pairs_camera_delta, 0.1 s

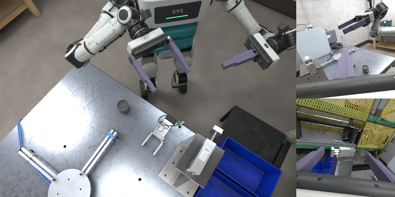R 73 -65 637, 54 84 -11, -83 49 -28, 128. L 284 -123 716, -93 37 -1, -35 -85 40, 0. Camera 1085, -4 -37 -93

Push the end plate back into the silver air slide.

R: position x=+27 y=+35 z=-1 rotation rx=+4.3 ry=+3.5 rz=+7.6 | L: position x=-5 y=+32 z=+9 rotation rx=+0.6 ry=-1.4 rz=-3.2
